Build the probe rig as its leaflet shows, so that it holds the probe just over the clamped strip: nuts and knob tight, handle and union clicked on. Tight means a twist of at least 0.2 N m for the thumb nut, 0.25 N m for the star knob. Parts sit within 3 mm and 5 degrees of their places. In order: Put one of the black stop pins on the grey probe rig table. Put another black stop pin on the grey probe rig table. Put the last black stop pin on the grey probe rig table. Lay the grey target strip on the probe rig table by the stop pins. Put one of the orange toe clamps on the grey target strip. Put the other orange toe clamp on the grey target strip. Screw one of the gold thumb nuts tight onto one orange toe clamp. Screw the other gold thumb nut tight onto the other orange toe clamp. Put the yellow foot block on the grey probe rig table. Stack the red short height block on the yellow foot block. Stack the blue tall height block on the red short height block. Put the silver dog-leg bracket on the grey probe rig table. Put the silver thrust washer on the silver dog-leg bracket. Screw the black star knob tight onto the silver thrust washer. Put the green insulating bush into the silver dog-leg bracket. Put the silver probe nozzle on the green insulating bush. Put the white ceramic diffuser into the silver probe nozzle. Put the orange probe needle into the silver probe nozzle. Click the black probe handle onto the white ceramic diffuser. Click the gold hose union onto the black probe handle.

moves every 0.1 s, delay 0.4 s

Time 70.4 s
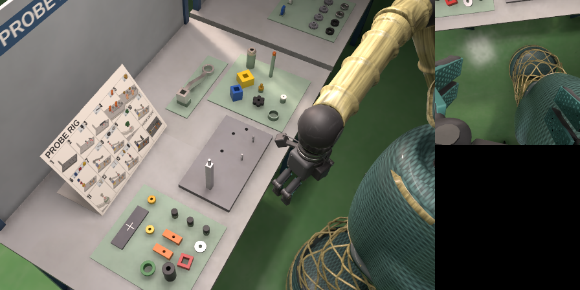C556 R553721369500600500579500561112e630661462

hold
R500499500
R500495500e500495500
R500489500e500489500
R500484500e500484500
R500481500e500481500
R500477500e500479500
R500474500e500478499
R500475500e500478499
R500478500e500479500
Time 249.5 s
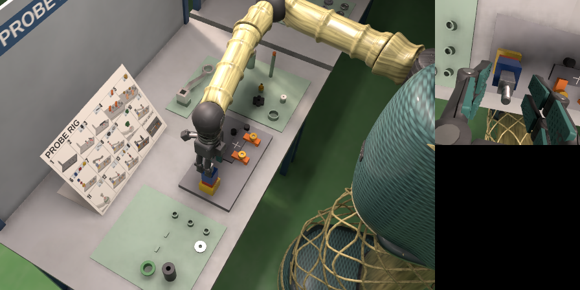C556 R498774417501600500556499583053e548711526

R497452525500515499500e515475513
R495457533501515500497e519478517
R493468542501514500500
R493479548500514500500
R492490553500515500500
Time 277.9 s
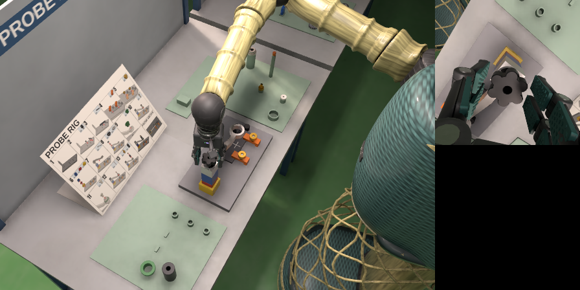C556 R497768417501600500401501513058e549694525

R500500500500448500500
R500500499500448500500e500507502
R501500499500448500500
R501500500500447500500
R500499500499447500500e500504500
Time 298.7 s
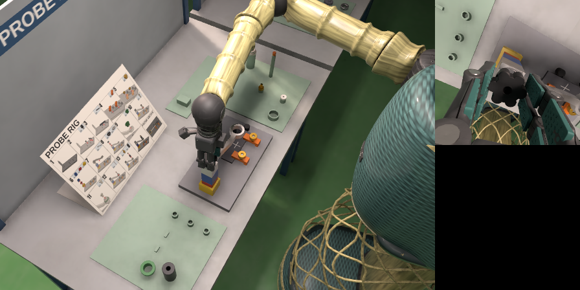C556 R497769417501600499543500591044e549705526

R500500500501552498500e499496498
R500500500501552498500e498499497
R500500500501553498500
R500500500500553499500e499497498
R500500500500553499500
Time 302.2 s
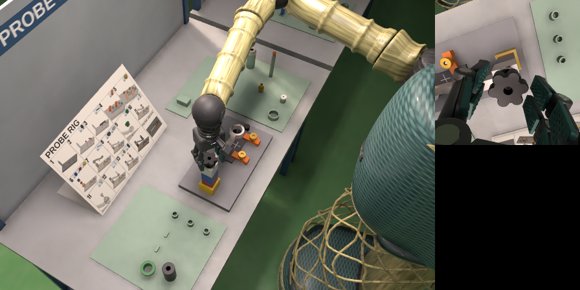C556 R497769417501600501415501448058e549697525

R500500499500447500500
R500500500499447500500
R500500500499448500500e501504502
R500500500500448500500
R500500500500447500500e499505499
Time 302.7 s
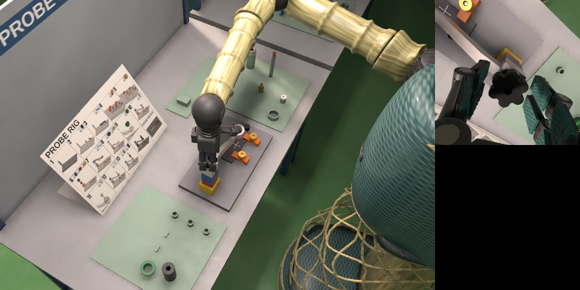C556 R497769417501600500496500400058e549700525

R500500499499447500500
R500500499499448500500
R500499500500448500500e499503499
R500499500500448500500
R500500499500447500500
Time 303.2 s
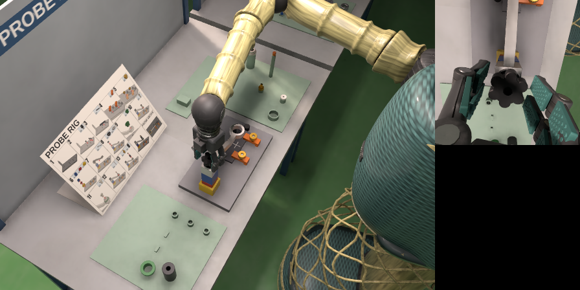C556 R497769417501600500581500441058e548702526

R500500500500447500500e499504499
R501500500499448500500
R500500500499448500500
R500501500500447500500e500503500
R500500499500447500500
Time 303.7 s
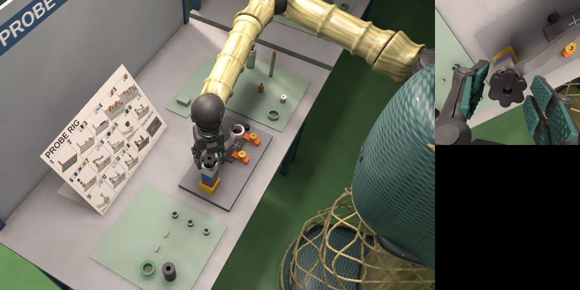C556 R497769417501600500594499534058e548703526

R500500499500448500500e499505499
R500499500500448500500
R501501500500448500500
R500500500499447500500e500504500
R500499499499447500500
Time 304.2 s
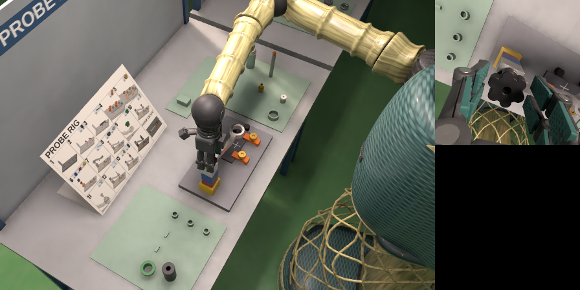C556 R497770417501600500524499597058e548705526

R500500500500459500500
R500500500500480500500
hold
hold
R500499500500500500474
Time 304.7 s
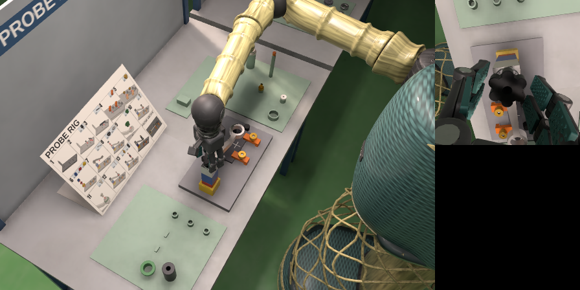C556 R497769417501600500433501574058e548706526

hold
hold
hold
R500500500500504500500
R500500499501522500500e499503499
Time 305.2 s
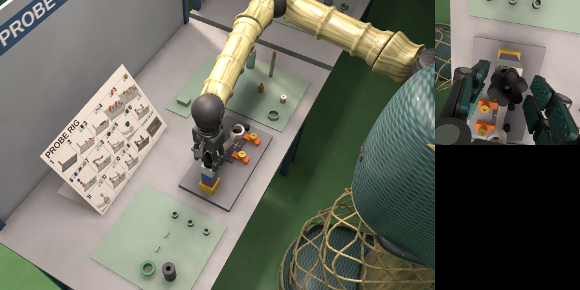C556 R497769417501600500420501561045e548706526

R500500499501542500500
R500500500501551500500
R500500500501552500500e500498500
R500500500501552500500
R499500500501553500500
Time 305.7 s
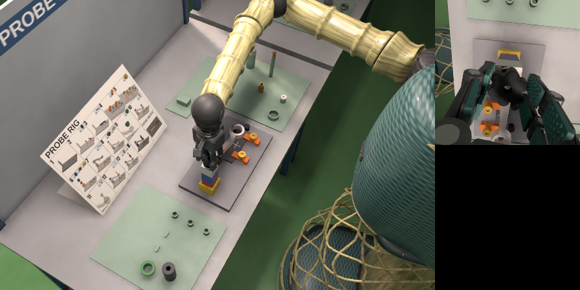C556 R497769417501600500429501571044e548707526

R499500500502553500500e498497497
R499500500502552500500
R499500500502552499500
R500500500502553499500e498496497
R500500501502553499500
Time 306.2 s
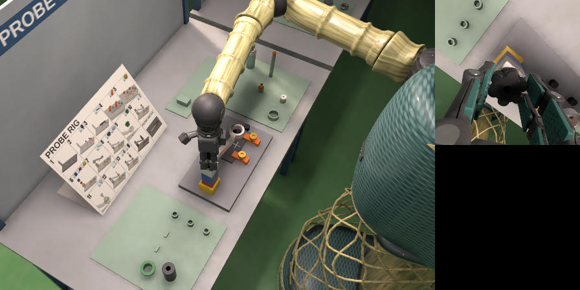C556 R498769417501600499518501598044e549705526

R500500501502552499500
R500500501502552499500e499495498
R500500501501553499500
R500500501501553498500e498498497
R500500501501552498500
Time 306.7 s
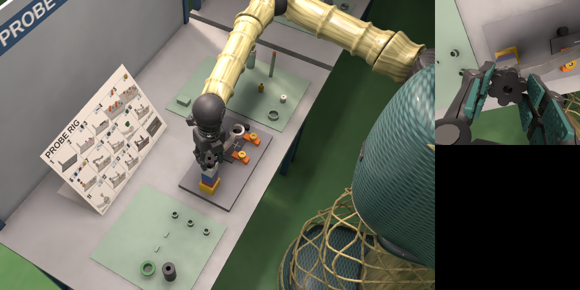C556 R497769417500600499592500540044e549704526

R500500501501552498500e499498499
R501500501500552499500
R501500501500553499500
R501500501500553499500e500496499
R501500500500553499500
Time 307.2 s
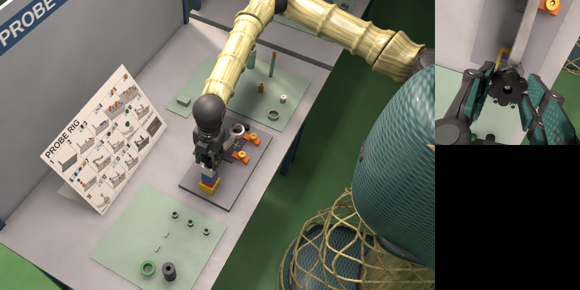C556 R497769417500600500585500447044e549702526

R501500500500549499500e500499500
R501500500500531499500
R501500500500513499500
hold
hold
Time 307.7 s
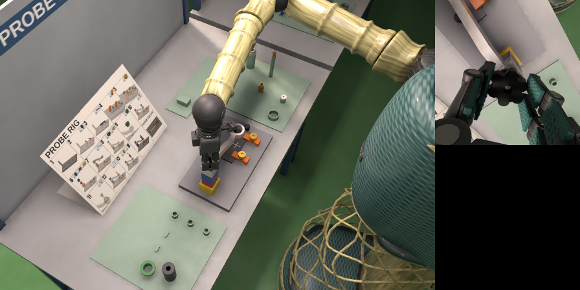C556 R497770417500600500504500400044e549700525

R501500500500503500514
hold
hold
hold
R499498499
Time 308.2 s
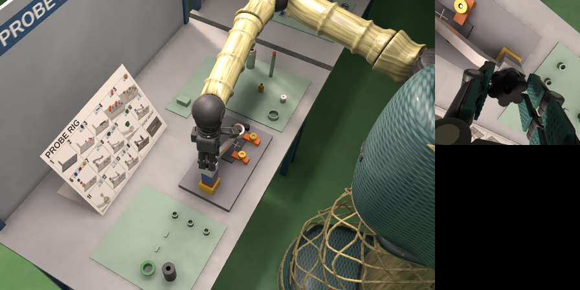C556 R497770417500600500479500402044e549700525

R499486498
R497473494500499500500
R490464484500496500500
R483463473500495500500e484485473
R477465466500495500500
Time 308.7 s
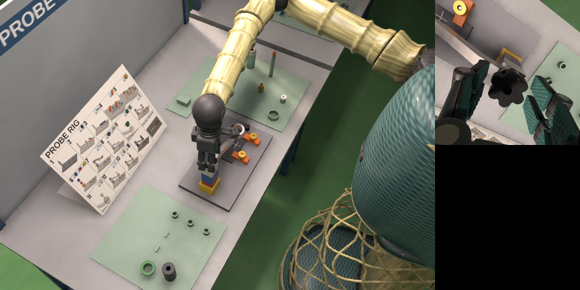C556 R497769417500600500476500403058e549700525

R475469464500494500500
R475471462500494500500
R475474461500495500500
R474479459500495500500e481491455
R472483458500494501503e482496454
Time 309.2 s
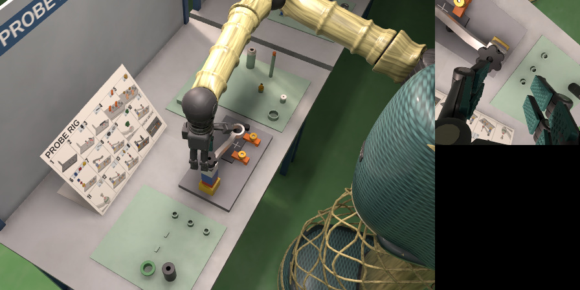C556 R491752407500600500482500402058e543691516

R471488456500494501500e483498452
R471494456500495501500
R471503456500495501500
R471512457499495501500
R473523461499495501500
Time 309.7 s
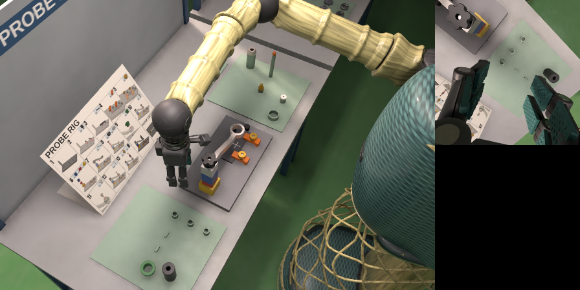C556 R477739386501600500493500400060e533685492

R476531465500494502500
R480539470500494502500
R483544475499495501500
R487549481499495501500
R489551485500494501500
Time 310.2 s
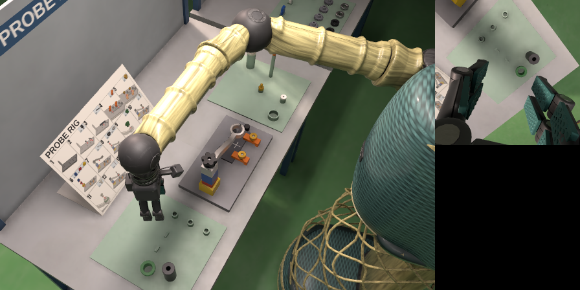C556 R461742363502600500503500400061e526688465

R492552488500494501500e498533484
R494553491500495502500
R496554494500495501500
R496554496499495501500
R498552497499495501500
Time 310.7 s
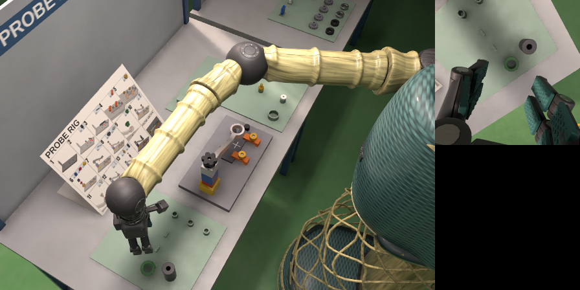C556 R453766350502600500513500401061e523702448

R499547499500495501500
R500539500
R500529500500498501500
R500516500
hold
